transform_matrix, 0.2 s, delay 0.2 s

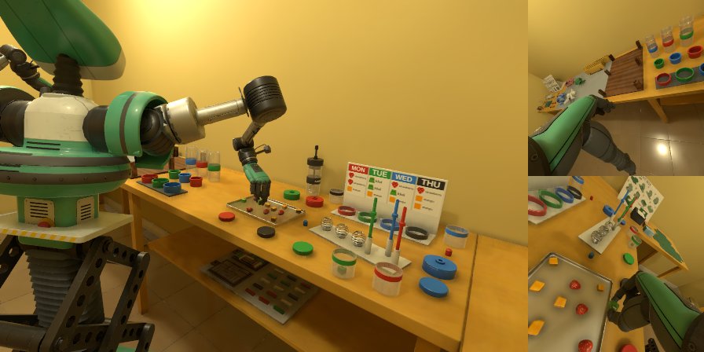R 341 -457 72, 0 0 -100, -71 -71 0, 3, tips 15 33 124, 16 59 125, 6 44 71, -10 40 63, -21 40 56. L 378 382 340, 0 0 -100, -100 0 0, 96, tips 15 12 123, 21 -106 124, 4 -106 125, -13 -107 122, -28 -104 102. Base. Camera -580 -591 408, 96 13 -25, 15 -99 5
right matrix: 0.705 -0.709 0.005 0.341 -0.709 -0.705 0.001 -0.457 0.003 -0.004 -1.000 0.072; gripper: 0.003; thumb: 0.015 0.033 0.124; index: 0.016 0.059 0.125; middle: 0.006 0.044 0.071; ring: -0.010 0.040 0.063; little: -0.021 0.040 0.056
left matrix: -0.001 -1.000 0.000 0.378 -1.000 0.001 -0.001 0.382 0.001 0.000 -1.000 0.340; gripper: 0.096; thumb: 0.015 0.012 0.123; index: 0.021 -0.106 0.124; middle: 0.004 -0.106 0.125; ring: -0.013 -0.107 0.122; little: -0.028 -0.104 0.102
base: 0.000 0.000 0.000

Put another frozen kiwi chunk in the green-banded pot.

right matrix: 0.797 -0.604 0.003 0.288 -0.604 -0.797 -0.002 -0.508 0.003 0.000 -1.000 0.087; gripper: 0.000; thumb: 0.016 0.044 0.121; index: 0.017 0.048 0.122; middle: 0.006 0.044 0.066; ring: -0.010 0.040 0.059; little: -0.021 0.041 0.053
left matrix: 0.000 -1.000 0.001 0.378 -1.000 0.000 0.000 0.382 0.000 -0.001 -1.000 0.340
